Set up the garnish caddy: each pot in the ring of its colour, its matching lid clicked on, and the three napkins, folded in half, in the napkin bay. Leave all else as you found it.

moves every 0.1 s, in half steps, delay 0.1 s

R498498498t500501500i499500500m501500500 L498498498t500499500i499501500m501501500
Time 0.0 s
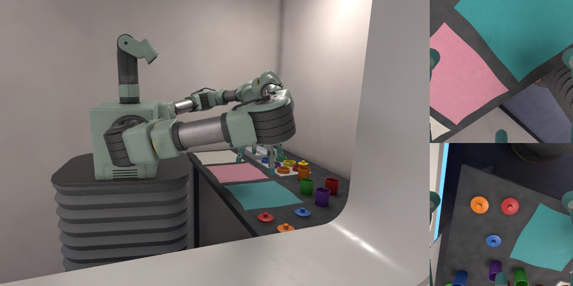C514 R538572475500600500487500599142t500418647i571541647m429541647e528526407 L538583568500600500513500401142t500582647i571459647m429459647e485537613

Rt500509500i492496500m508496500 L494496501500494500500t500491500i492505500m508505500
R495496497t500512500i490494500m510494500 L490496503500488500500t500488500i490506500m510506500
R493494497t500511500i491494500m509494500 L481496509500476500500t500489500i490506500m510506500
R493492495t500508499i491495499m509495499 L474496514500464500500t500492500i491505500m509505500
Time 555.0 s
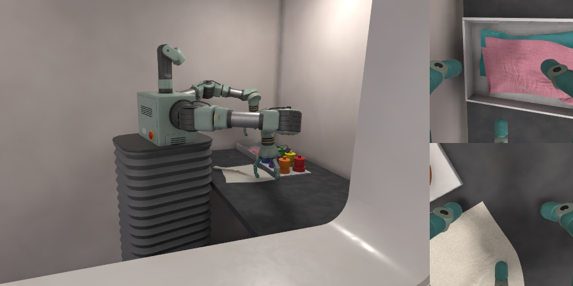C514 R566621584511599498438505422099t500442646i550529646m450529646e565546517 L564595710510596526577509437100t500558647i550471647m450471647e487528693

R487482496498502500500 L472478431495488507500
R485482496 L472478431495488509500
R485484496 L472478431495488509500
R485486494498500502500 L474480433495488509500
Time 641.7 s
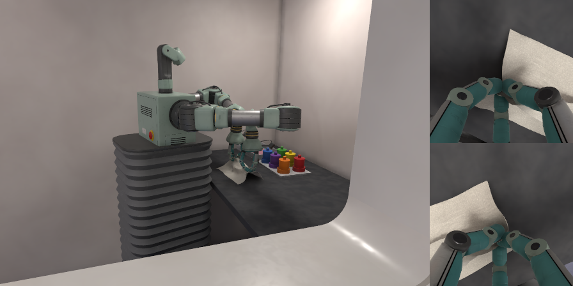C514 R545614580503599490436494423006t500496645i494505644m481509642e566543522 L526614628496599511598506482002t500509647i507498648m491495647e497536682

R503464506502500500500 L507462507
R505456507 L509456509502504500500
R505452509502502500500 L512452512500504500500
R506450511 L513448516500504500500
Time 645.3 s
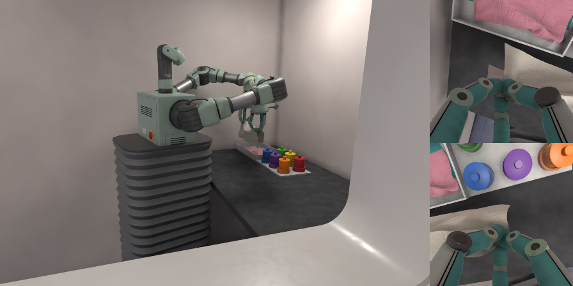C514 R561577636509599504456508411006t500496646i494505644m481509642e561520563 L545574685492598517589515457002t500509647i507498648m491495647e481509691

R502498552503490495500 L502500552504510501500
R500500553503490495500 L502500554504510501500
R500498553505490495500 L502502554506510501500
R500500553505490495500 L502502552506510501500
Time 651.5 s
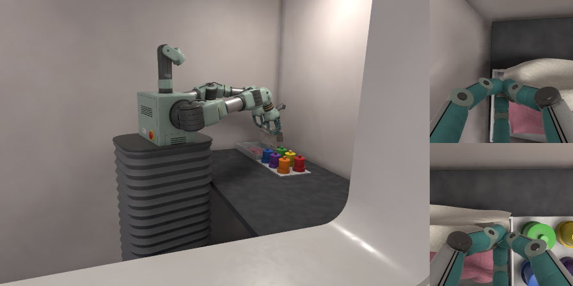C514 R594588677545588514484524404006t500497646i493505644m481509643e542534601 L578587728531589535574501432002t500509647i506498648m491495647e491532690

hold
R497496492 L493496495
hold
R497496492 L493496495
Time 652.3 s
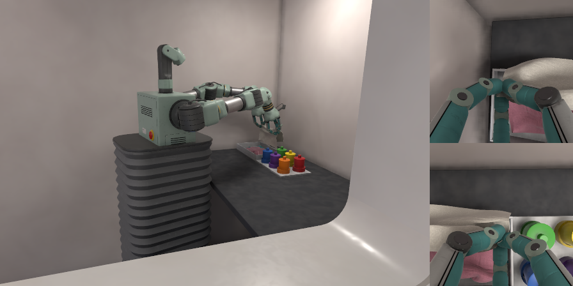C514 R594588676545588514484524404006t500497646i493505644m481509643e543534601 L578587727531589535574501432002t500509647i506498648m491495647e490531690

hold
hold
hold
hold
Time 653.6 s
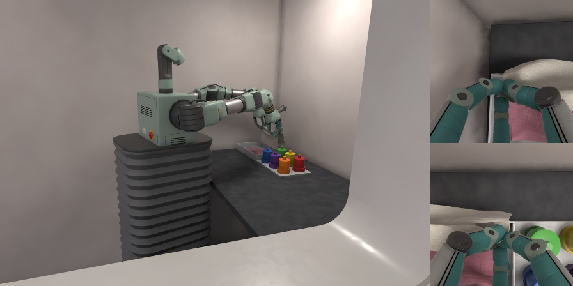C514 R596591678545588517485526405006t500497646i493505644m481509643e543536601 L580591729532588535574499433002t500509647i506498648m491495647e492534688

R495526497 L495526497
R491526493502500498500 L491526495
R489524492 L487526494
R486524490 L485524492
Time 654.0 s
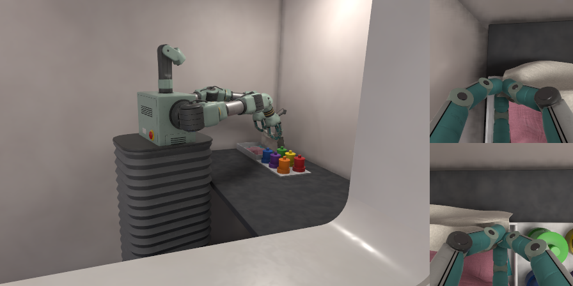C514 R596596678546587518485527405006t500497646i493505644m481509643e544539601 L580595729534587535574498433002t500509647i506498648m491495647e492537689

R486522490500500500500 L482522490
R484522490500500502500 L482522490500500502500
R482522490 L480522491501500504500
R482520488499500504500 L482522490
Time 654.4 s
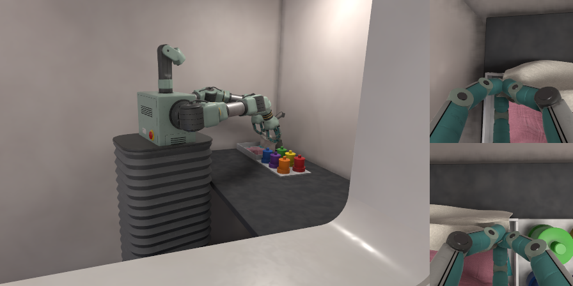C514 R594600677546587518485527405006t500497646i493505644m481509643e546540599 L578600728533588535574499433002t500509647i506498648m491495647e489538692

R480520489 L482520488501500506500
R480518489 L480520489499500506500
R480520489498500502500 L480518489499500508500
R480518489499500504500 L478520489499500508500
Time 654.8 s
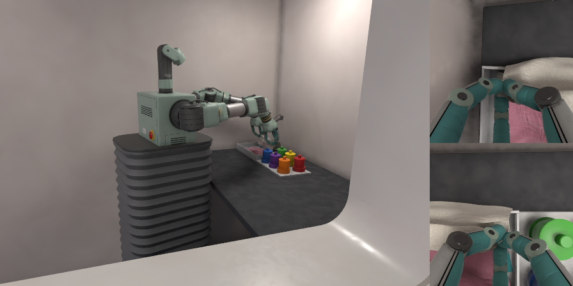C514 R591604676544588517485526405006t500497646i493505644m481509643e547542598 L576604727530589535574501432002t500509647i506498648m491495647e489539693

R478518491 L478518489501500508500
R478516491501500504500 L478518491501500508500
R476516489499500504500 L478516489499500508500
R476514489499500504500 L478516489499500508500
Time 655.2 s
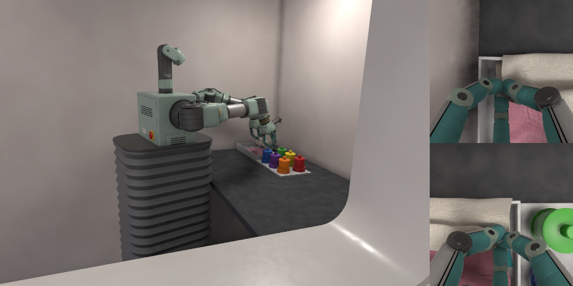C514 R588607675542589517484526405006t500497646i493505644m481509643e548543597 L573607726526590535574505432001t500509647i506498648m491495647e488539694

R476514489499498506500 L476516487499500508500
R476512489499498506500 L476516489499500510500
R476512489499500506500 L476514489499500510500
R474512490499500506500 L476512489498500510500
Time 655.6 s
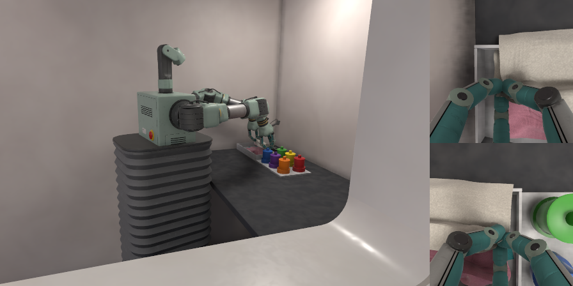C514 R584610674539591516484524404006t500496646i493505644m481509643e549544596 L569611725522591534573508432001t500509647i506498648m491495647e487540695

R474512488499500506500 L476512487498500510500
R472510488497500507500 L474512488498500510500
R472508488497500507500 L474510488498500512500
R472508488497500507500 L474508488498500512500
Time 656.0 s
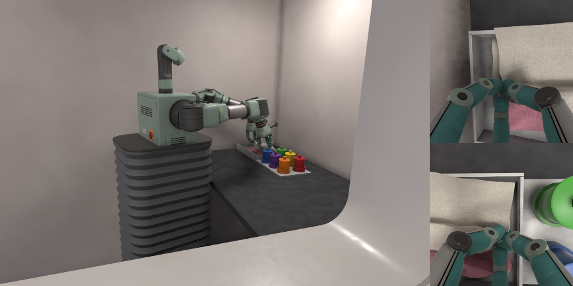C514 R580612673536592515483522404006t500496646i493505644m481509643e549544595 L565613723516593533573512432001t500509647i506498648m491495647e487540695

R472508488499500506500 L476508487498500512500
R474506488499500508500 L476508487496500513500
R476506489 L478506489496500511500
R478504489499500506500t500521487 L478504491498500510500
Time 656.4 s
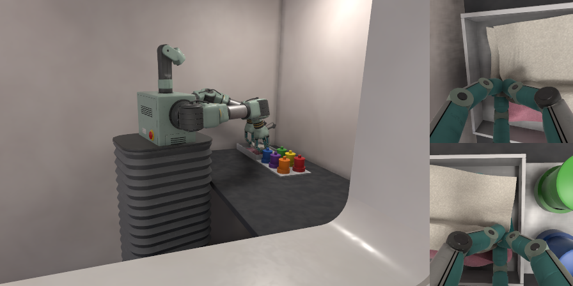C514 R576614671533593514482521404006t500496646i493505644m481509643e550544594 L562615722509594531572516432001t500509647i506498648m491495647e488540695

R482502490 L482502490
R487500492499500504500 L487502492499500506500
Re499514504
hold
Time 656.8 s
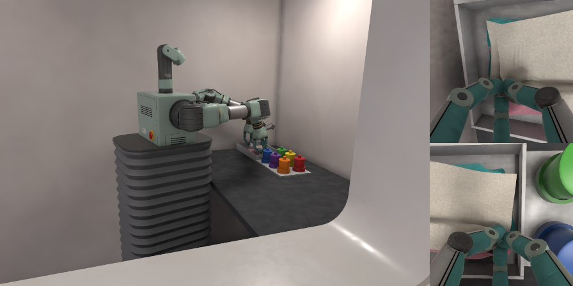C514 R573615670530594513481520404006t500497646i493505644m481509643e550545593 L559616721505595530571518432001t500509647i506498648m491495647e488540694

L495498497
hold
hold
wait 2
R498498498
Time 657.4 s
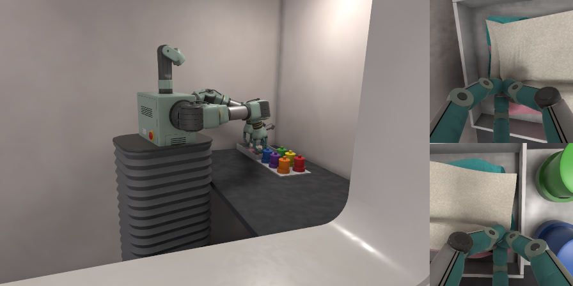C514 R573615670530595513481519404006t500497646i493505644m481509643e551546593 L559617721505595530571518432001t500509647i506498648m491495647e488541694

L498496498
hold
hold
R500496498
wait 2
Ri481482480 Lt500477486i471515477
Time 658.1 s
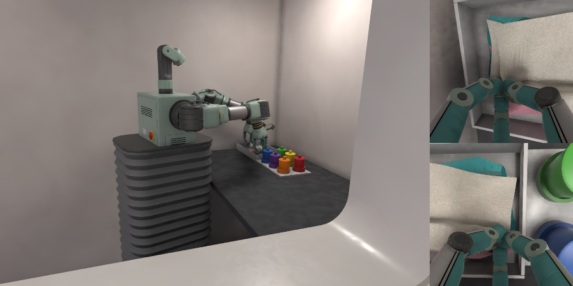C514 R573615671530595513481519404006t500497646i493505644m481509643e550546593 L559616721505595530571518432001t500509647i506498648m491495647e488541694

Rt500511491i490487487m513494495 Lt500485490i480510484m521512485
Rt500494498i509498498m506498501 Lt500501497i498499495m504502495
Rt500485500i523507502m500502504 Lt500513499i512492499m491495499
Rt500481501i527509503m500503504 Lt500515500i514490500m489493500
Rt500483501i528508504 Lt500515501i516489501m487492501
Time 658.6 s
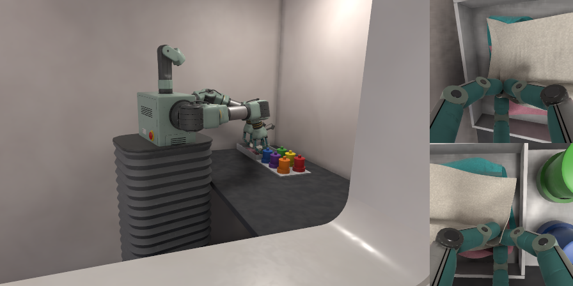C514 R573615671530595513481519404012t500487645i504507644m482510645e550546593 L559616721505595530571518432010t500515646i510495645m488494645e488541694

Rt500492501i512503502 Lt500506501i508495501m494496501
Rt500499500i503500501 Lt500501500i502498500
Rt500502500 Lt500498500i499500500
hold
hold
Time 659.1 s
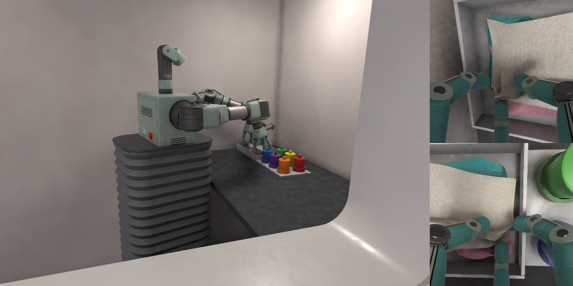C514 R573615671530595513481519404030t500477646i521512647m481512647e550546593 L559616721505595530571518432031t500523646i521488646m479488647e488541694

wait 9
R495496497
R493494497498500502500 L495494495500500502500
R492492497499500504500 L493490495499500504500
R492488497499498506500 L491488495
R489486496499498508500 L489486496499500506500
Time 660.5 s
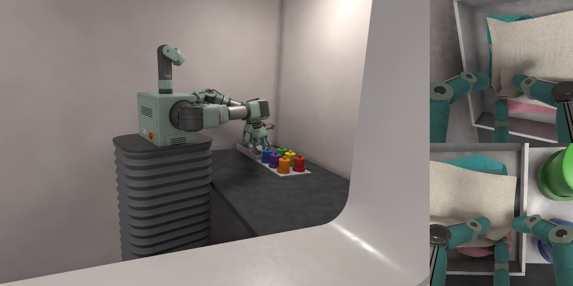C514 R572615671528595513481518404030t500477646i520512647m481512647e550545594 L559616721503595530571519432031t500523646i520488646m480488647e488541694

R487484496499498508500 L487486494497498507500
R485484496498500510500 L487484492497498508500
R485482496498500510500 L489482492497498508500
R488480498 L491480491
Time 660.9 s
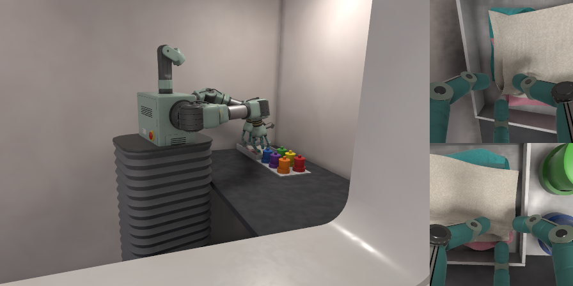C514 R570613671523597512481517403030t500477646i520512647m481512647e550544594 L557614721499596528570521432031t500523646i520488646m480488647e489539693

R490478498499500506500 L493478493499500504500
R493478497 L493476495
R495476497 L493476495498500502500
R495478497 L495476497
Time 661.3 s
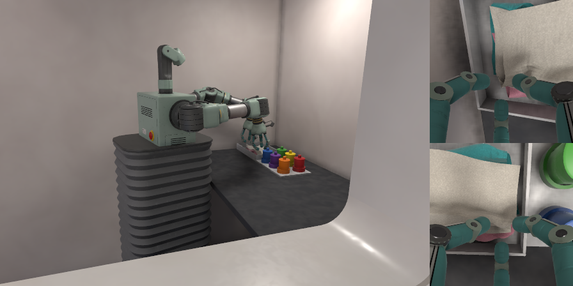C514 R569610671520597511480515403030t500477646i520512647m481512647e550543594 L556611720497596528570522432031t500523646i520488646m480488647e489538692

R498478498 L495476497498498500500
R496478499 L497476494
R498476498500500502500 L495476495
R496476499 L495476495500498500500
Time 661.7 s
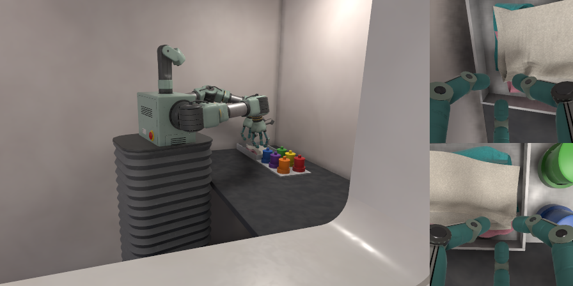C514 R569606671520597511480515403030t500477646i520512647m481512647e549541594 L556608720497596527570521432031t500523646i520488646m480488647e489536692

R497478496 L495476495
R495480497 L495478495
R497482496 L497480494
R497486496 L497484496498500500500
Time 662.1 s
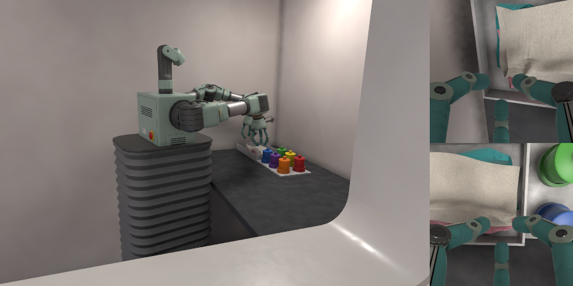C514 R568603671519598511480515403030t500477646i520512647m481512647e549539594 L556604720496596526571521433031t500523646i520488646m480488647e489534692

R498488498 L497488496
hold
hold
hold
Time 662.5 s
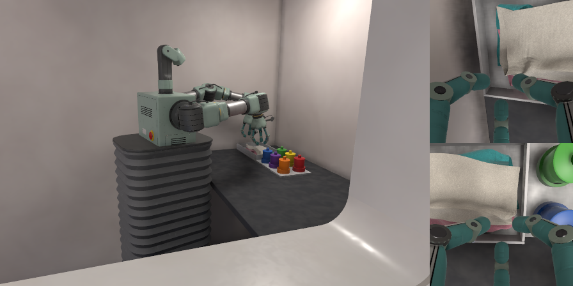C514 R568602672519598511480515403030t500477646i520512647m481512647e549538594 L556603720496597525571521432031t500523646i520488646m480488647e489533692

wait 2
R499494496t500492500i507504500m492504500 L497492496502500498500t500509500i507496500m493496500
R501488494502500498500t500483500i514508500m485508500 L497488496501500496500t500518500i515492500m485492500
R503482493501500494500t500482500i516509500m483509500 L497480496503500492500t500519500i516491500m484491500
R503476493503500492500i512507500 L499476494502500490500
R505470493502500490500 L501468494502500484500t500505500
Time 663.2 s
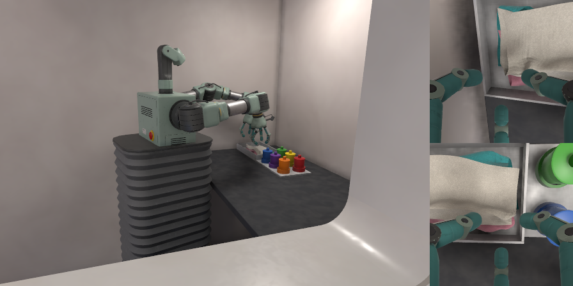C514 R569601671520597512480515403056t500463647i531518647m469518647e549537594 L556602720498597526571520433058t500538647i531482647m468482647e488532693

R507466493504500487500t500498500 L503462493501500482500
R509462493504500485500 L503460493503500479500
R509462493504500485500 L505458493503500479500
R507462493504500485500 L505458493503502479500
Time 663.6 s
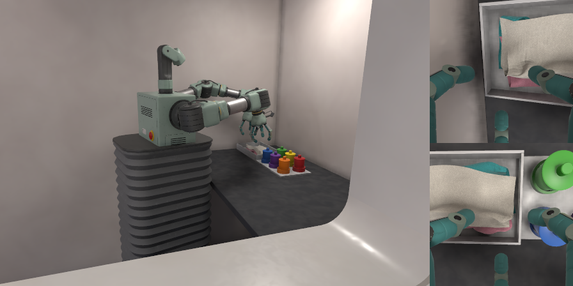C514 R570596671527595513482518403069t500457646i537521647m463521647e550533592 L557597719507596527573513433070t500543647i537479646m463479647e483527697

R507462495506500485500 L505458493503502479500
R509460495506502485500 L503458493503502479500
R509460493504502485500 L505460493503500479500
R509460493504502485500 L505458493501500478500
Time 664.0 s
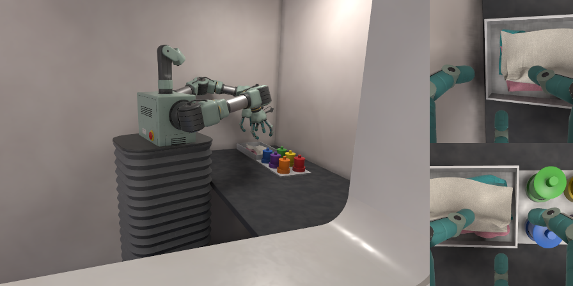C514 R572590670535593516483522404069t500457646i537521647m463521647e550529590 L558590719519594529573506432070t500543647i537479646m463479647e477523701

R507462493504500485500 L505460493501500480500
R507466493504500487500 L503462495501502482500
R502470500502500488500 L499466504501500482500
R497476505502500490500 L493474509502500486500
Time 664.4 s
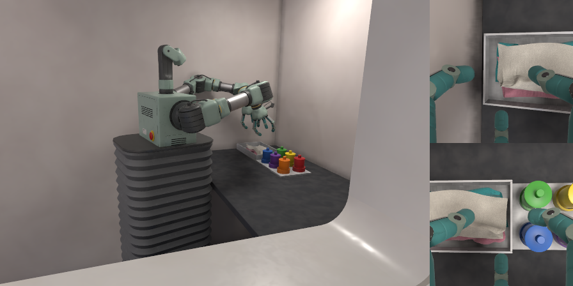C514 R575584668542589518484526405070t500457646i537521647m463521647e550524589 L561584717529591530573498432070t500543647i537479646m463479647e472521704

R495480507 L488478516500500488500
R489496510500500498500 L487498510500500498500 B500500500
hold
hold
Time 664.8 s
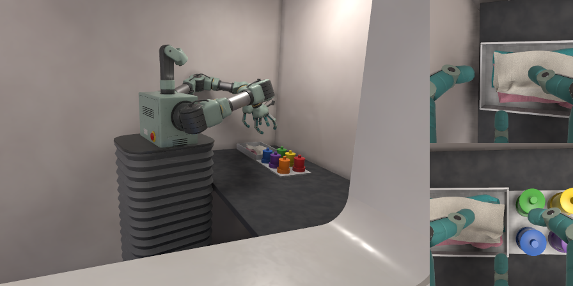C514 R577581667546587519485528405070t500457646i537521647m463521647e549522588 L563581714535589530572495431070t500543647i537479646m463479647e470520705

R491500507498500500500
L488502516498498500500
L493500505500500500500
L494500499
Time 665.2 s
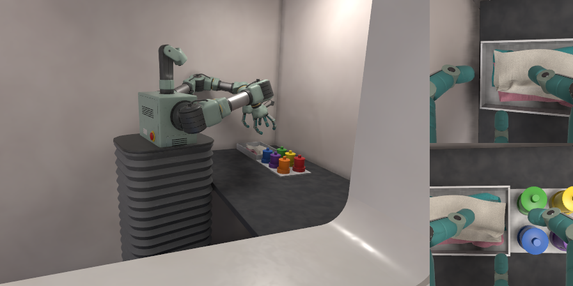C514 R576582668545587518485528405070t500457646i537521647m463521647e549523589 L563582714534589530572496431070t500543647i537479646m463479647e471520705

L497500492
L499498490
L499498492
hold
